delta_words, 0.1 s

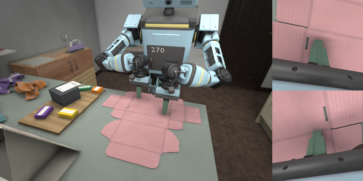R 14 439 712, -5 99 -15, -95 0 32, 0. L 142 438 555, -10 96 -27, -95 0 32, 0. Base. Camera 1305, 0 49 87, 100 1 0

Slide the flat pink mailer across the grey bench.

R right 2 down 7 away 5 tipaway 1 L right 1 down 9 away 4 tipaway 1 B500500500
